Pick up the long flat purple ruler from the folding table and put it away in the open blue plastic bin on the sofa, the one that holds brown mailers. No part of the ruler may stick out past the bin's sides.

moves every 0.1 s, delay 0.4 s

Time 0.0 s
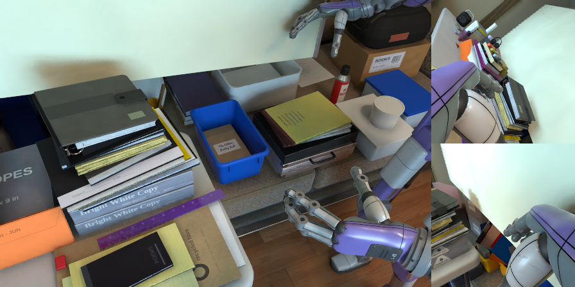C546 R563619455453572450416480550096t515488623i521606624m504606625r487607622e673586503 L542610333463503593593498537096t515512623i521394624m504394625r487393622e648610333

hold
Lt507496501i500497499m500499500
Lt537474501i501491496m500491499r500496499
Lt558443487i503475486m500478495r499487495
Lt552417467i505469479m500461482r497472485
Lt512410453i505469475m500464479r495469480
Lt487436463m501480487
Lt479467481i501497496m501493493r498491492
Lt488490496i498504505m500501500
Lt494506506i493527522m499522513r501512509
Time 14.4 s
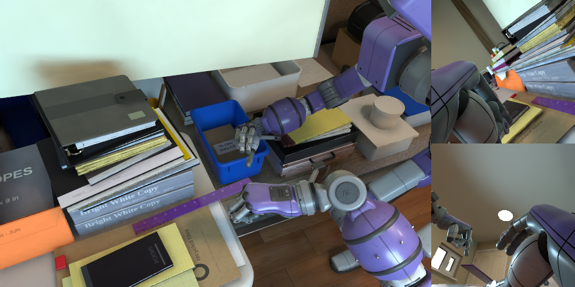C546 R521685416483507402482402496045t515517625i524577625m507577625r490540566e595683484 L510659351442582498582558503000t521456580i518453624m506456574r490460566e607668307

R496499481
R498499487
R499499492500500500500
R500500496
hold
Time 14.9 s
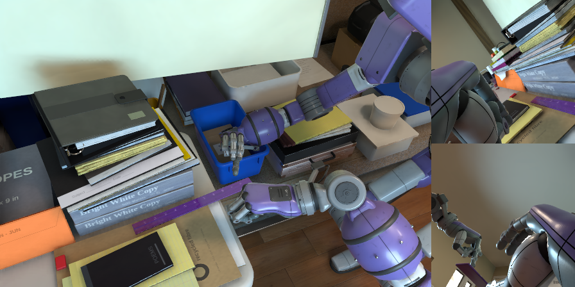C546 R513681405495500400500400500045t515517625i524577625m507577625r490540566e578683471 L510659351442582498582558503000t521456580i518453624m506456574r490460566e607668307

hold
hold
R499500496t500507500i500495500m500495500
R499500491
R498501485i500495500
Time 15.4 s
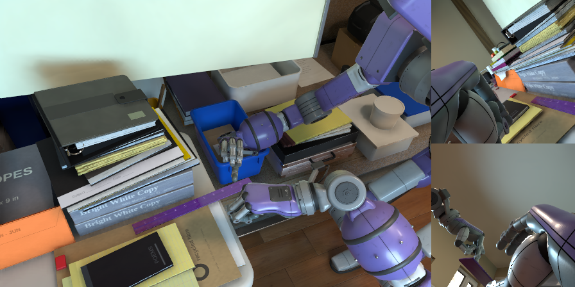C546 R513681401495500400500400500045t515517625i524577625m507577625r490540566e577684468 L510659351442582498582558503000t521456580i518453624m506456574r490460566e607668307

R497501480500501500500t500505500i500495500m500495500
R496500478t500505500i500495500m500495500
R497500478i500495500
R498500483t500505500i500495500m500495500
R498500489t500505500i500495500m500495500
Rt500505500i500495500
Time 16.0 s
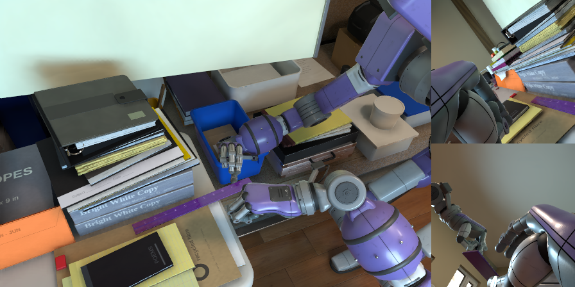C546 R512681395495500400500400500033t515524625i524571625m507571625r490540566e576684465 L510659351442582498582558503000t521456580i518453624m506456574r490460566e607668307

R500500499t500505500i500494500m500495500
Rt500505500i500494500m500495500
Rt500505500i500494500m500495500
Rt500505500i500494500m500495500
Rt500506500i500494500m500495500
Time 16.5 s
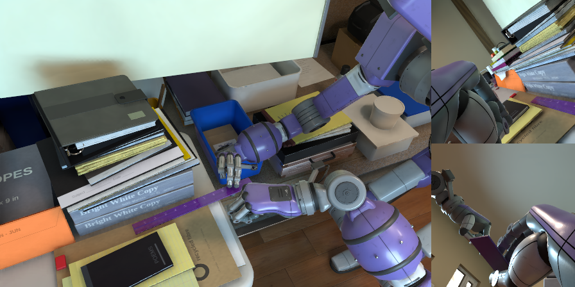C546 R511681387495500400500400500017t515531625i524563626m507564625r490540566e574685459 L510659351442582498582558503000t521456580i518453624m506456574r490460566e607668307

Rt500506500i500494500m500495500
Rt500502499i500497499m500495500
Rt501510497i499494498m499497499
Rt503526489i496487494m499490494r500500497
Rt506541478i495484492m498485490
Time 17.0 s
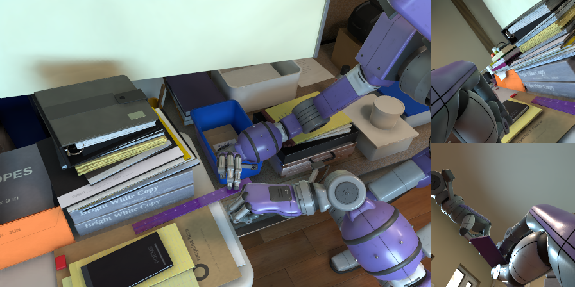C546 R511681387495500400500400500003t515538625i524554626m507556625r490540566e574685460 L510659351442582498582558503000t521456580i518453624m506456574r490460566e607668307

R500499500t507545473i495482490m498483489r500500497
R502496501499501502500t508546473i494482490m498482489r500500497
R504492502498501504500r500500497
R505490503498500504500t508543474i494479489
R505491503498500504500r500500497
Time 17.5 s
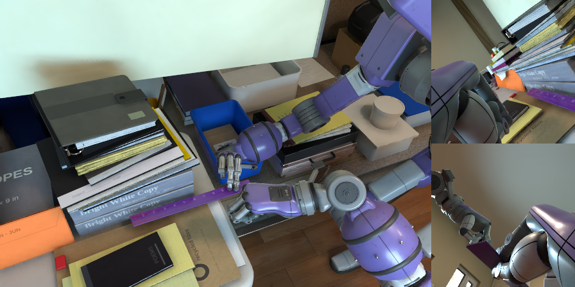C546 R511681387495500400500400500000t514539625i524549625m507552624r490540564e574685460 L510659351442582498582558503000t521456580i518453624m506456574r490460566e607668307

R503494501
R501498500
Ri494477488m499481488r500501498
hold
R501500500
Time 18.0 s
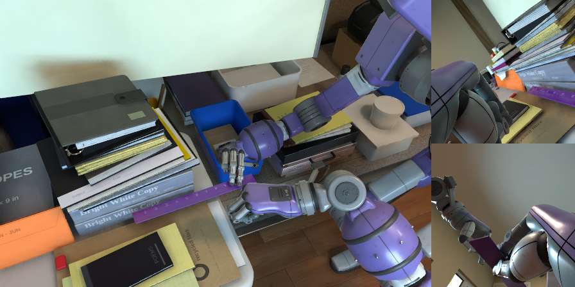C546 R513677388494497400506400503000t514541624i523552626m505553625r490540560e576685461 L510659351442582498582558503000t521456580i518453624m506456574r490460566e607668307

R504499501501499500500r500501499
R509498504502499501500
R519497507503500502500
R528495511505500502500r500501499
R539493515507500502500e533499536
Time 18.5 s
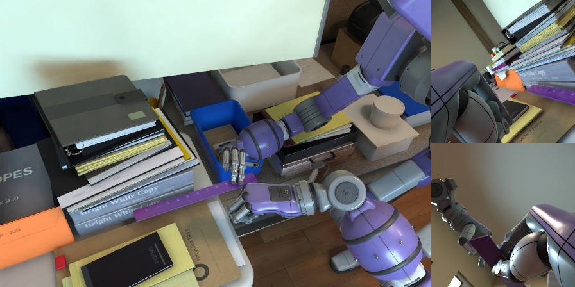C546 R513677388494496400506400503000t515541625i524552626m507553625r490541557e576685461 L510659351442582498582558503000t521456580i518453624m506456574r490460566e607668307

R546491518508499503500e538495540
R549491518508499503500
R550491518508499503500
R546492518508501503500
R538495515507504503500
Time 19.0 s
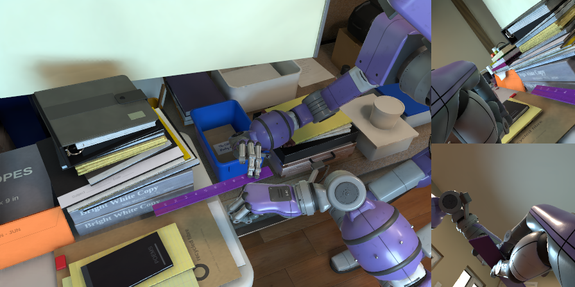C546 R526675393494505400509401495000t515541625i525552626m507553625r490543556e587685474 L510659351442582498582558503000t521456580i518453624m506456574r490460566e607668307

R528498512506507503500
R518500510505510503500
R509503507504514502500
R502505505503517502500
R500506504503518502500
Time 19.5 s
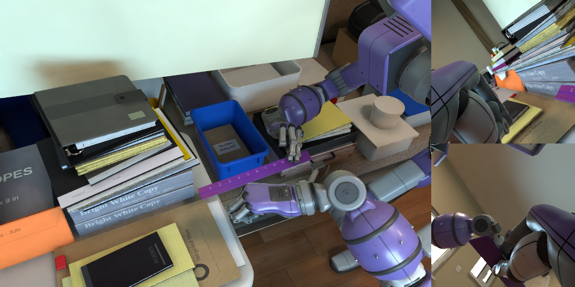C546 R551671403491521403514403478000t515541625i525552626m507553625r490543556e608676496 L510659351442582498582558503000t521456580i518453624m506456574r490460566e607669307

R499506504503518501500
R498506504503519501500
R498507503503519502500
R498507503503519502500
R499506503504519502500e535504473
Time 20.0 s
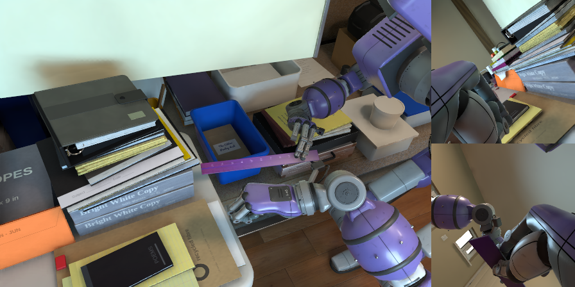C546 R555673407464528411510406467000t515541625i525552626m507553625r490543556e627672498 L510659351442582498582558503000t521456580i518453624m506456574r490460566e607669307

R499506503504518501500e534503470
R497507503504518501500e530502469
R496508506504518500500
R494510509504517497500
R491512514505515494500
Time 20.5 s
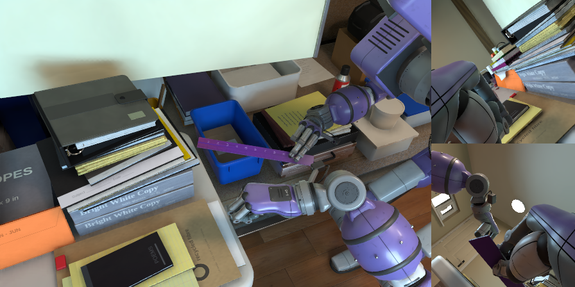C546 R552677409434531432499409459000t515541625i525552626m507553625r490543556e646674487 L510659351442582498582558503000t521456580i518453624m506456574r490460566e607669307

R489514519505514492500
R487516523505513490500
R485517526506512487500
R484518528506512486500
R484518527506513487500
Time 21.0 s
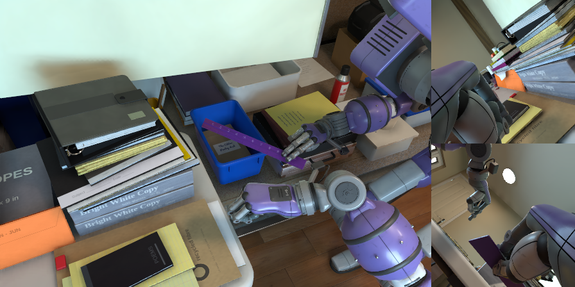C546 R549682415417539459481413454000t515541625i525552626m507553625r490543556e659674473 L510659351442582498582558503000t521456580i518453624m506456574r490460566e607668307

R484518527506513487500
R483518527506512486500
R483518528506512486500 L500500500
R483519528506512487500
R483519527506512487500t508542474i492476487
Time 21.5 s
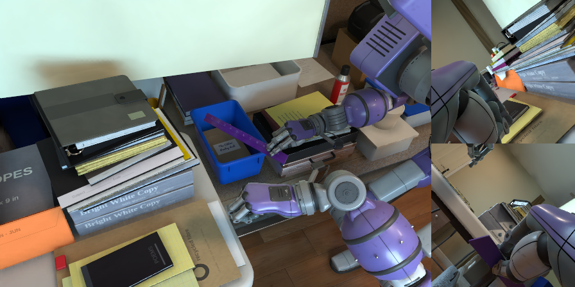C546 R541693430422561484451426454000t515541625i525552626m507553625r490543556e656672480 L510659351442582498582558503000t521456580i518453624m506456574r490460566e607668307

R483518527506513486500e466500519
R483518527506513486500e465500516
R483519527506512487500e467501511
R482519528506512487500
R482519527506512486500
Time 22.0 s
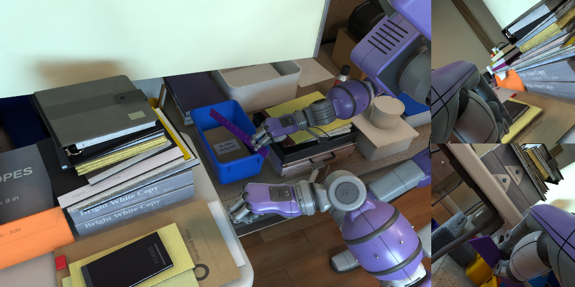C546 R532704446440579507425447461000t515541625i525552626m507553625r490543556e641670493 L510659351442582498582558503000t521456580i518453624m506456574r490460566e607668307

R482519527506512486500
R482519528506512487500
R482519528506512487500
R483518526505511487500
R486515522504509489500
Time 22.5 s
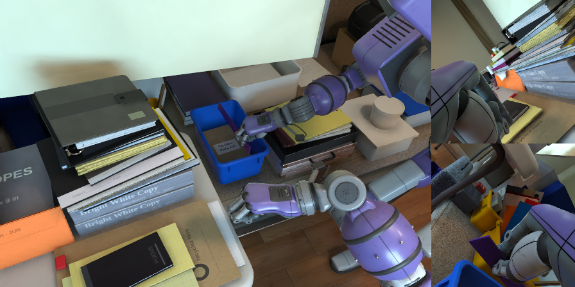C546 R523715463467590528407473477000t515541625i525552626m507553625r490543556e622671499 L510659351442582498582558503000t521456580i518453624m506456574r490460566e607668307

R489512518504508492500
R492508512503505495500
R495505507502503497500
hold
hold
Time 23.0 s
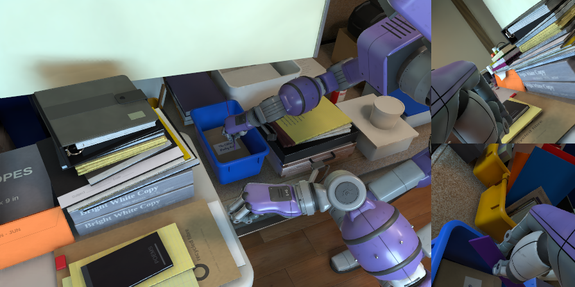C546 R515726478496591541400498496000t515541625i525552626m507553625r490543556e605674497 L510659351442582498582558503000t521456580i518453624m506456574r490460566e607668307

hold
R500506500500500499500
R500513500500501497500
R500523500500501496500
R500533501500502495500
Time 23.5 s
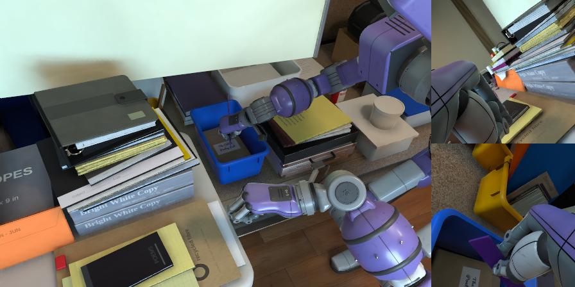C546 R513728481504590544400503502000t515541625i525552626m507553625r490543556e601675496 L510659351442582498582558503000t521456580i518453624m506456574r490460566e607668307

R500538501e493509487
R500539500500500498500e495510487
R500537499e497511486
R500533499500500500500e498510486
R500525500
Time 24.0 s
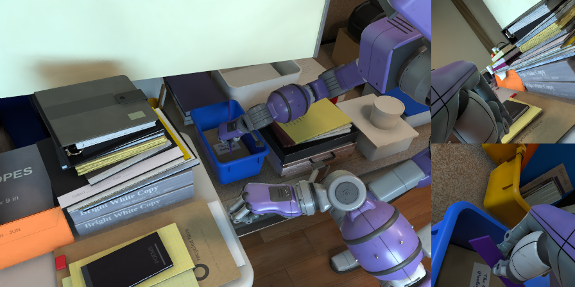C546 R513738481510589544401509504000t515541625i525552626m507553625r490543556e599678492 L510659351442582498582558503000t521456580i518453624m506456574r490460566e607668307

R501519500
R500511500
R500507500
hold
hold
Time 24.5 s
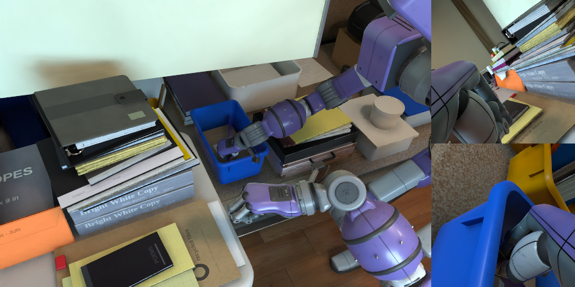C546 R513757481512589544401512504000t515541625i525552626m507553625r490543556e597683485 L510659351442582498582558503000t521456580i518453624m506456574r490460566e607668307

hold
Rt507533483i494481491m498485492
Rt502512496i498493498m499495498
Rt500499500i500501500m500501500
Rt500499500i500501500
Rt500499500i501505501m500502500
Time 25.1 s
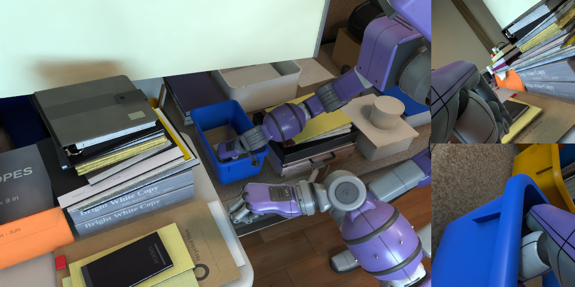C546 R513760481512589544401511504000t515541625i525552626m507553625r490543556e597684483 L510659351442582498582558503000t521456580i518453624m506456574r490460566e607668307

Rt500500499i501505500m500502499
Rt500496499i501510500m500505500r500499502
Rt500490499i501515499m500510500r500499505
Rt500489499i499510497m500511500r500499505
Rt500493500i499509499m500507500r500499505
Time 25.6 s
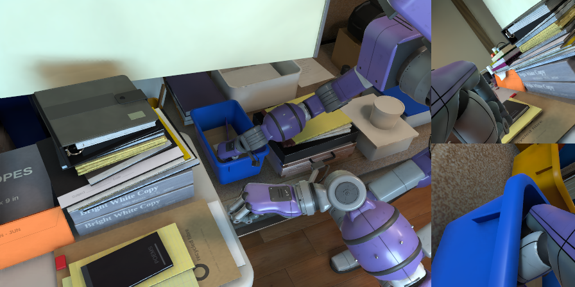C546 R513760481512589544401511504001t515537625i524551626m507555625r490543556e597684483 L510659351442582498582558503000t521456580i518453624m506456574r490460566e607668307

Ri499503500r500499505
Rr500499505
hold
Rm499500500
hold
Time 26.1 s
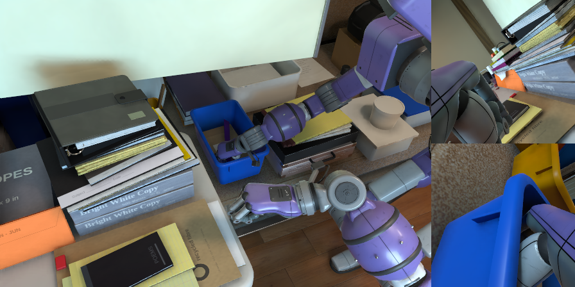C546 R513760481512589544401511504023t515527624i524565625m507566625r490541561e597684483 L510659351442582498582558503000t521456580i518453624m506456574r490460566e607668307

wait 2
R500496500
R500491500
R500482500
R500473500
R500462499
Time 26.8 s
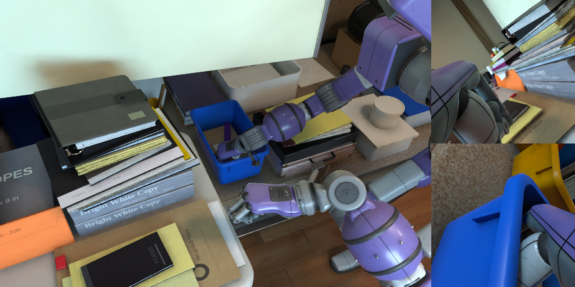C546 R513760481512589544401511504025t515527624i524567625m506567625r490540566e597684483 L510659351442582498582558503000t521456580i518453624m506456574r490460566e607668307

R502455496
R504453491
R506454485
R507455479e496493507
R509461478e493495504
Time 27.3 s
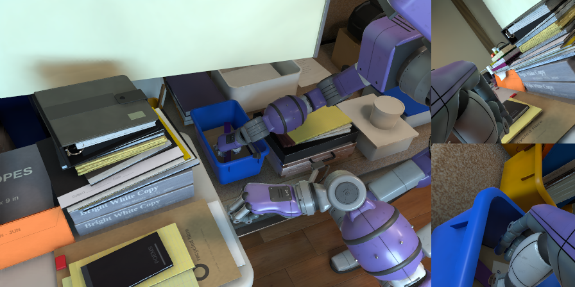C546 R513748481511589544401511504025t515527624i524567625m506567625r490540566e598680488 L510659351442582498582558503000t521456580i518453624m506456574r490460566e607668307

R507471483
R504484490
R501492495
hold
hold
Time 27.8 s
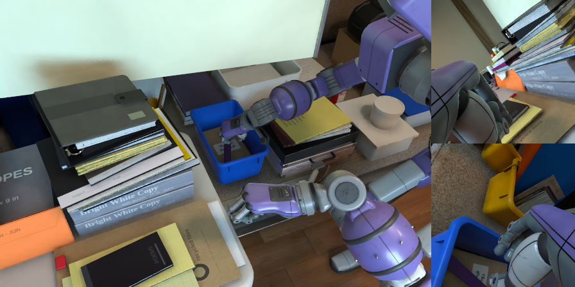C546 R517723472511589544401511504025t515527624i524567625m506567625r490540566e598676494 L510659351442582498582558503000t521456580i518453624m506456574r490460566e607669307

hold
hold
hold
hold
hold
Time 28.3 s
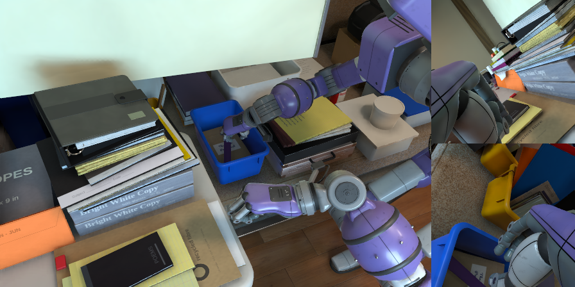C546 R518719470512589544401511504025t515527624i524567625m506567625r490540566e596676493 L510659351442582498582558503000t521456580i518453624m506456574r490460566e607669307

hold
hold
hold
hold
hold
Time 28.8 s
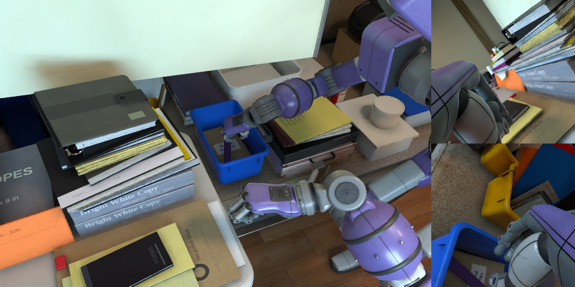C546 R518719470512589544401511504025t515527624i524567625m506567625r490540566e596676493 L510659351442582498582558503000t521456580i518453624m506456574r490460566e607669307

done
